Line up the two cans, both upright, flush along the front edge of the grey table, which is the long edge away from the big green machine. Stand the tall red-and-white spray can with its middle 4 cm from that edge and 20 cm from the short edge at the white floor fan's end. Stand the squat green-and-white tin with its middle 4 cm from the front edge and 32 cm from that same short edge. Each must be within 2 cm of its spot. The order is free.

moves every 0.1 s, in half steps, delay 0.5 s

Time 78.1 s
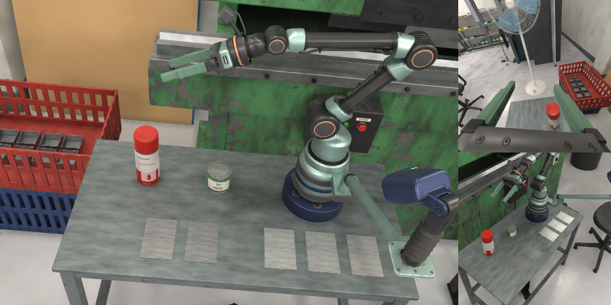C545 R477650463408539499510527596080

hold
R506512503490504496500
R514534505475512488500
R524556506458522480500
R533572509442532474500
R536578511435542470500
R536580511434548466500
R536576508434554466500
R536574508438558467500
R534572510441562467500
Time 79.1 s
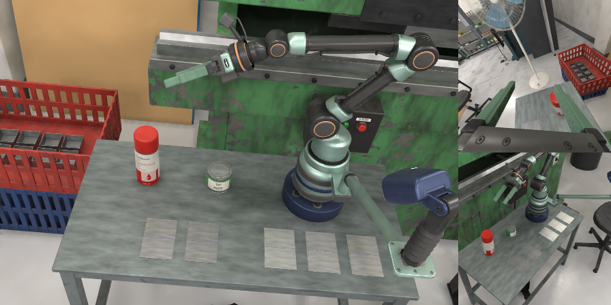C545 R482661464414550500529550581080

R533568509445566468500
R533566509448568468500
R536566508452572469500
R536568508456574468500
R536568508461576469500
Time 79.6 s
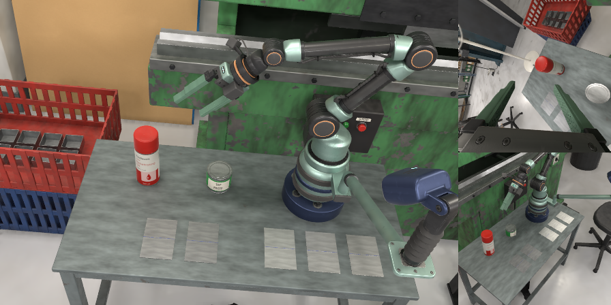C545 R490679466431572501570567525080

R534566510466578469500
R536568508469580469500
R536570508473582470500
R537574510479584470500
R536576508483582471500
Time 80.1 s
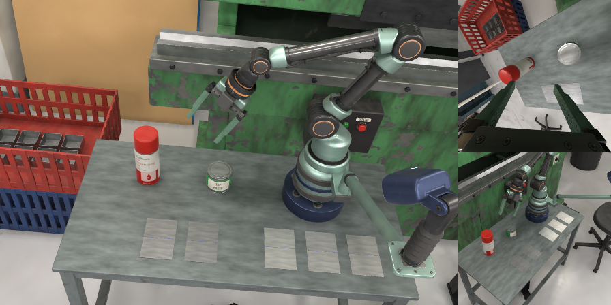C545 R500697468456590502576538448080

R534578507488576472500
R526568505494554480500
R513550504498526490500
R504530501
R501512501
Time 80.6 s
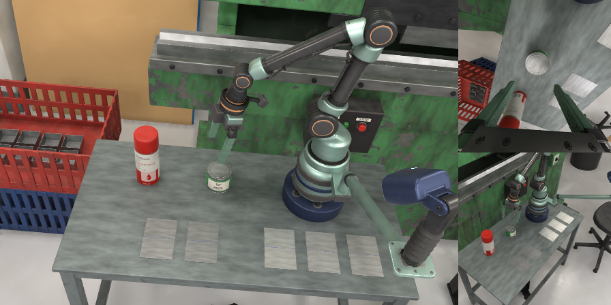C545 R510716470485599501522505403080

R500502500
hold
hold
R497508500
R493524502500502503500
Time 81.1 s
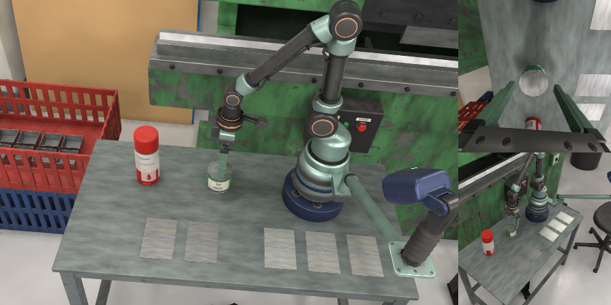C545 R515730471497600500489500401080

R489540503
R489552503500500506500
R490554502500500506500
R494552500500500506500
R494542500500500506500
R496530502500500506500
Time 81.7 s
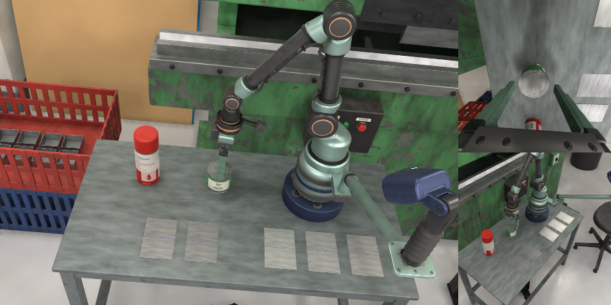C545 R514734472496600500489500401080

R499518501
R500508500500500503500
hold
R500498500500500500481
hold
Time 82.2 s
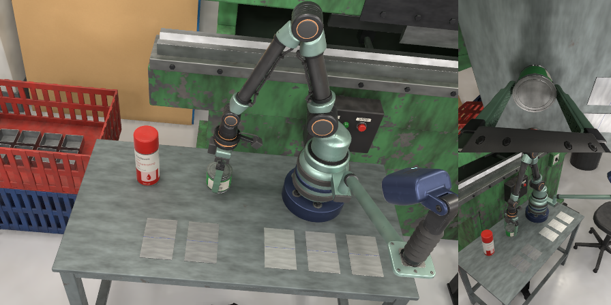C545 R512747472492600501489500401080

hold
hold
hold
R497494500
R496484502
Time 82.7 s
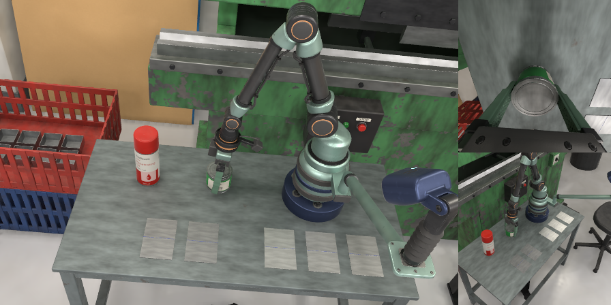C545 R512748472490600501489500401069

R494474500
R494468500
R494474500
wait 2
R500498497500498500500
R495496476500490500500
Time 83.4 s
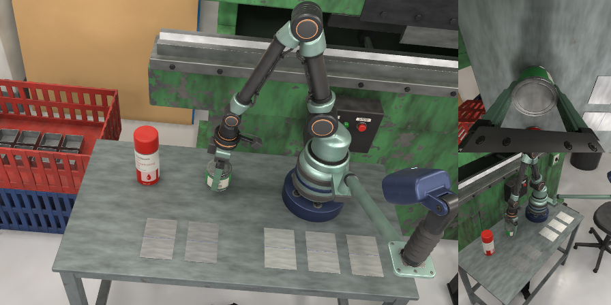C545 R511745472490600501489500401069

R490494452500480500500
R483492427500472500500
R481492409500466500500
R479492396500462500500
R477492389500462500500
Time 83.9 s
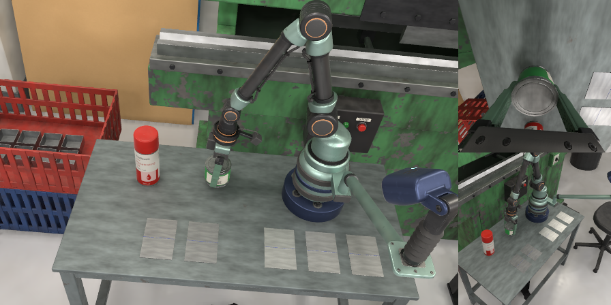C545 R510742472490600501489500401069

R478492385500464500500
R478494385499466501500
R477496386499468501500
R477498386500470500500
R479502388500472500500
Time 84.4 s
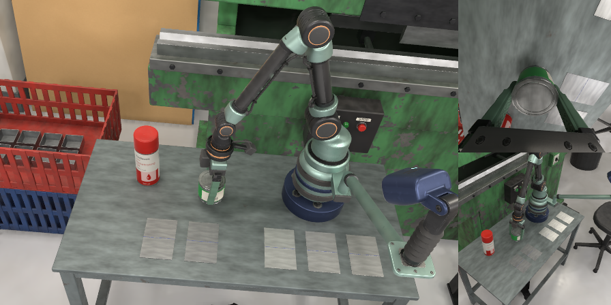C545 R505740453490600499516500401069

R480510395499476501500
R484524420499484501500
R489534447500490500500
R495534473
R498526490
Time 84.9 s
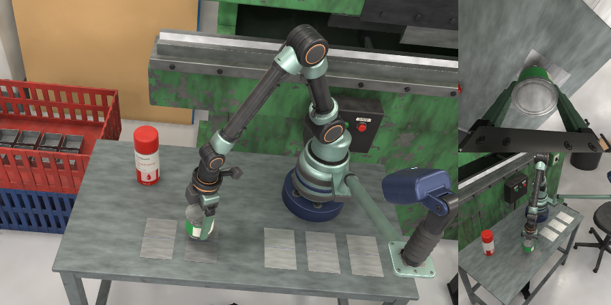C545 R499740424491600496545500411069

R499514499499500501500
hold
hold
R500502500500500500511
hold
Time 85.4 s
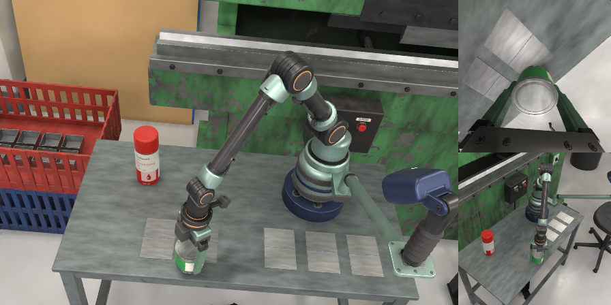C545 R495746406492600495557500418069

hold
hold
hold
hold
R501478499
R503452497
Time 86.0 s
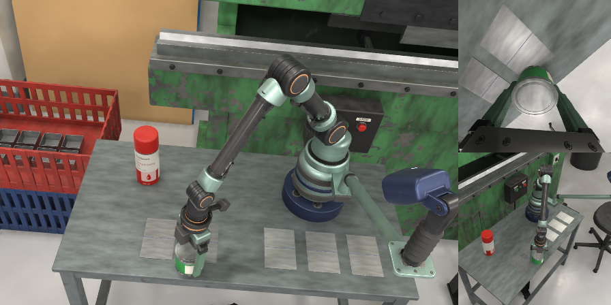C545 R495748406492600494557500418069

R501426501
R499412513499502501500
R493418540495510509500
R486432566491518516500
R479450581488522519500
R477464587488524522500
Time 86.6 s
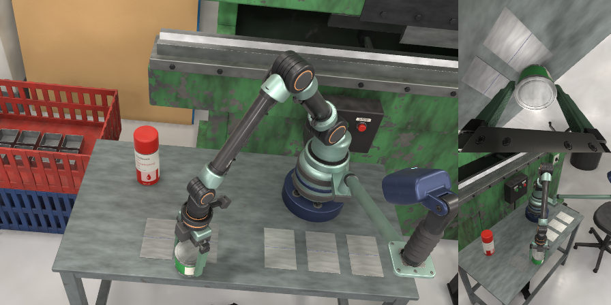C545 R495743405492599494557500418080

R477474590490526523500
R477476590491526524500
R477476590491526524500
R477476590493526526500
R475476594495528523500
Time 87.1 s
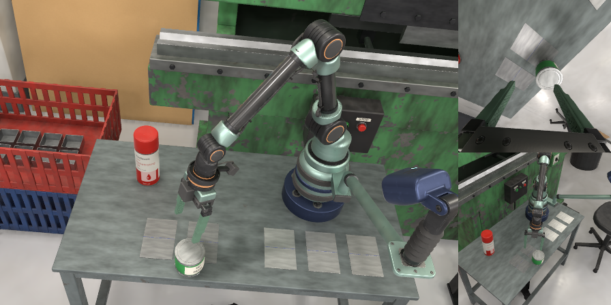C545 R493724417481598489548500412080

R476474600497528521500
R476474606498530520500
R473478609499530518500
R467490600499528518500
R462500585501522520500
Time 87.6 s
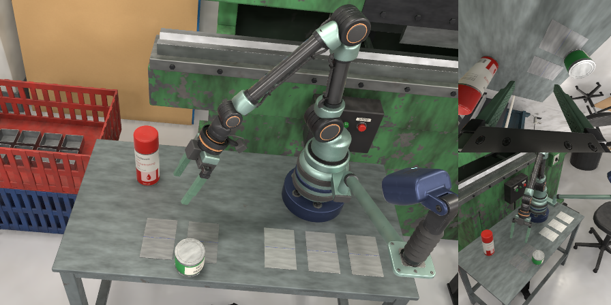C545 R487717440456589488525500403080

R463512555502514518500
R467520527502506515500
R481514512
R493504505
R499500501
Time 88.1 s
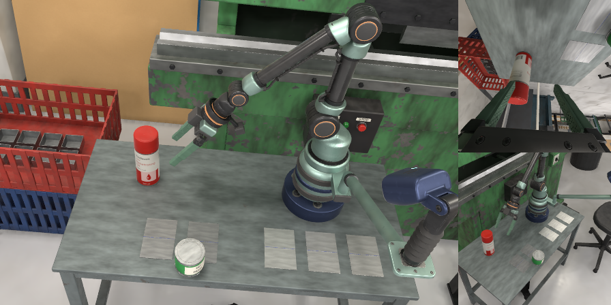C545 R480711465439579500499499400080

hold
R497502500
R485514502500500503500
R470528503500500506500
R461540504500500508500
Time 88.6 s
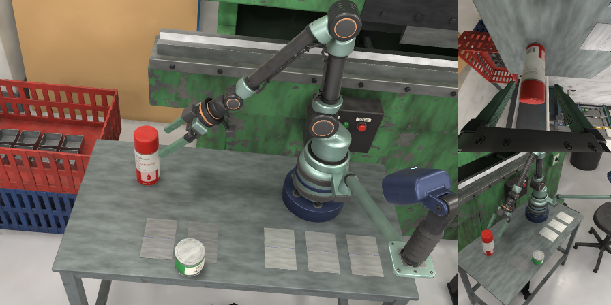C545 R474714472431572505493500400080

R452544505500500511500
R452544505500500511500
R456542506500500508500
R466534504500500506500
R476524502
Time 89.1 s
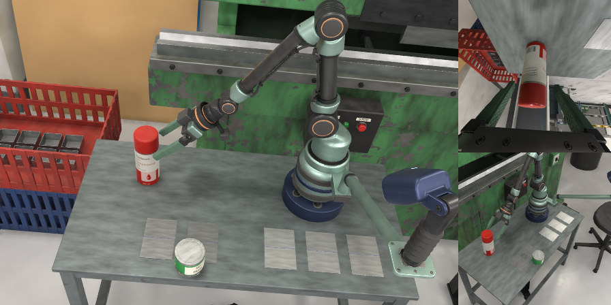C545 R470718473429570505492500400080

R487512502
hold
hold
R501500499500500500477
hold
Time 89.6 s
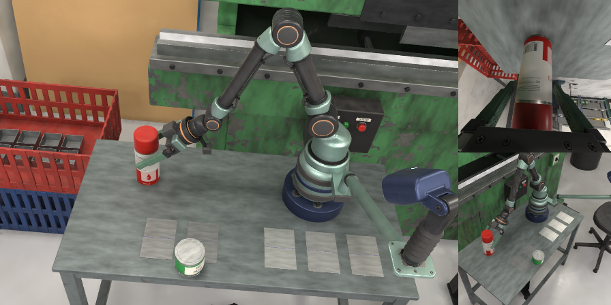C545 R459729474424565506492500400080

R500500500
hold
R501498501
R501490501
R500478500
R497470500
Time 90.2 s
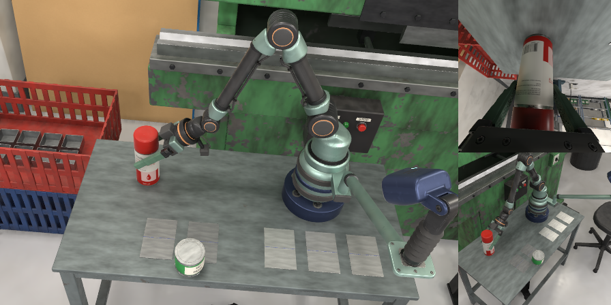C545 R458730474424565506492500400065

R500470500
R500478500
R500490500
hold
hold
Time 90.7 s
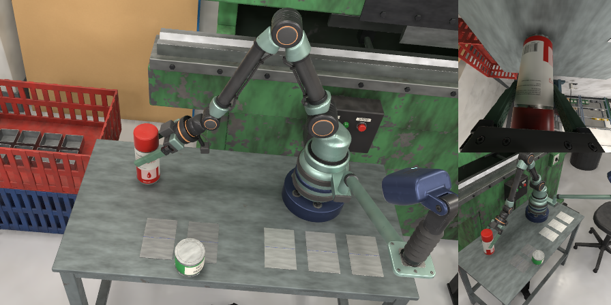C545 R458727474424565506492500400065

R500496473500494500500
R503494443500488500500
R507492416500480500500
R506492396500476500500
R505492388500474500500
R505490385499474501500
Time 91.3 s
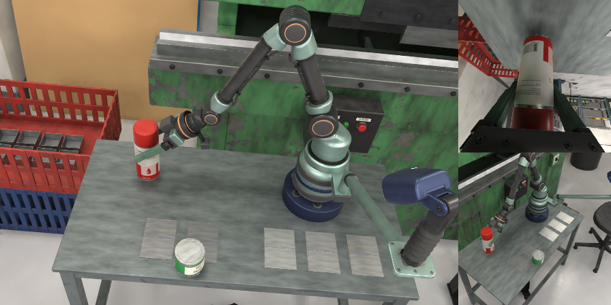C545 R458723474424565506493500400065

R507492384499474501500
R510494384500474500500
R510496384500474500500
R510498384500474500500
R510504386500476500500
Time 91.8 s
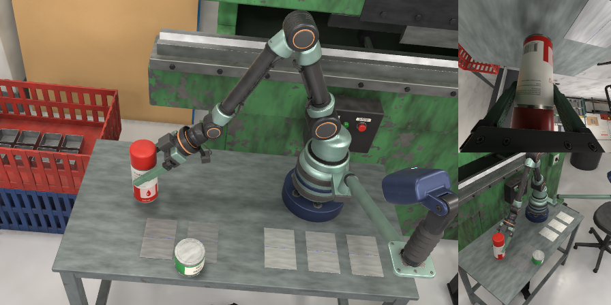C545 R459722450424565491512500401065

R509512394500478500500
R508526420500484500500
R505534450500490500500
R503534476
R501524490
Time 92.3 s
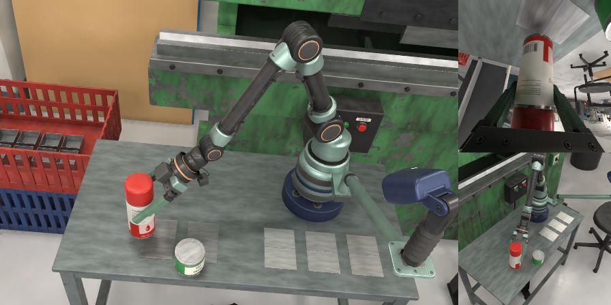C545 R460721420429565473535500406065

R501512499
R501504501500500500500
R501502501
hold
R501504501500500500515
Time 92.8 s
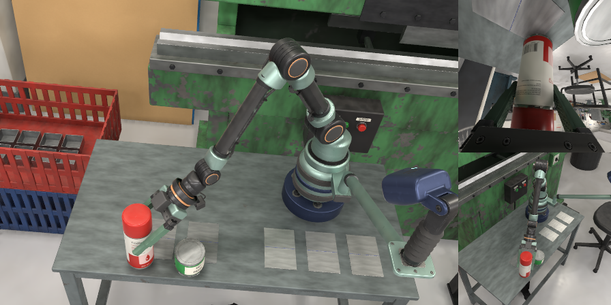C545 R462729405432565466545500410065

hold
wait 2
R501498501
R512488505
R526474510
R545460519501500499500
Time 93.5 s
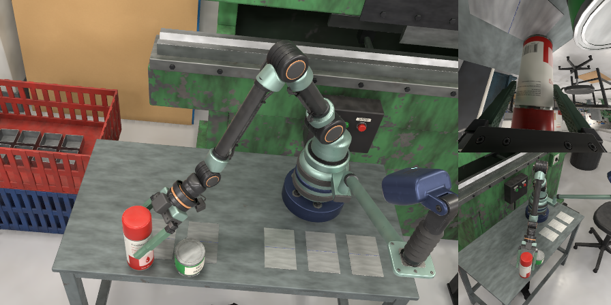C545 R462730405432565466545500411080

R556450528
R561442532503500494500
R562436533507500490500
R558432532507500487500
R551434528505500488500
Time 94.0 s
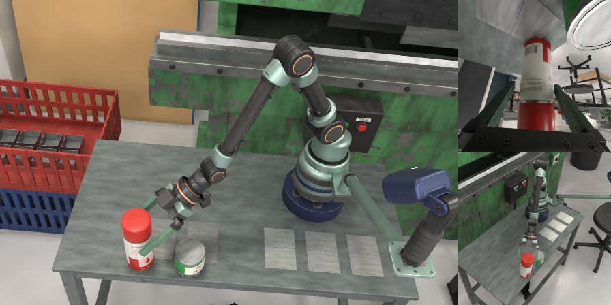C545 R466726407432564466545500411080

R539446520505500491500
R527462514503500494500
R514478508
hold
hold
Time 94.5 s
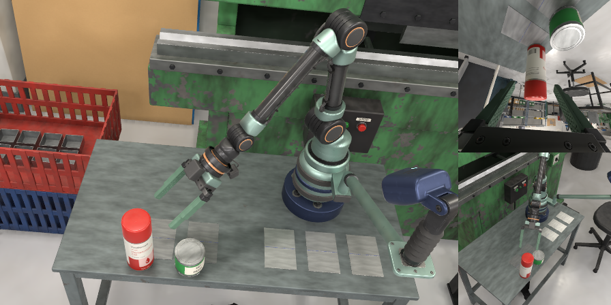C545 R482709415437571468545500411080

hold
hold
hold
hold
hold
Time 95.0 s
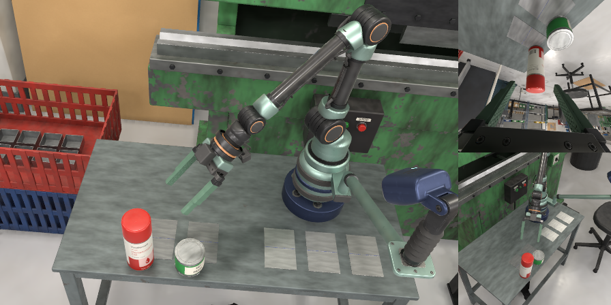C545 R486702418439573469545500411080

hold
hold
hold
hold
hold
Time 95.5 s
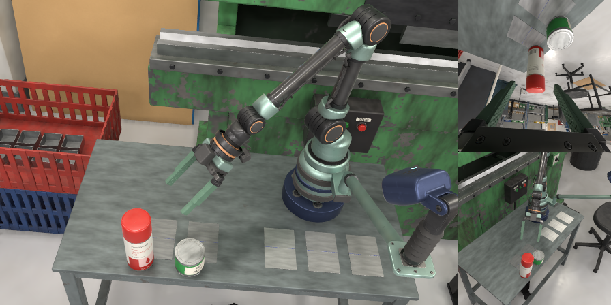C545 R486702418439573469545500411080

hold
hold
hold
hold
hold
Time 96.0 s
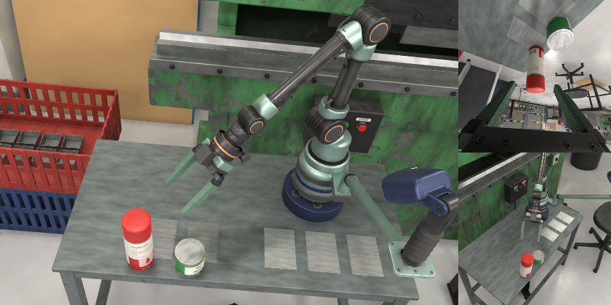C545 R486702418439573469545500411080

done
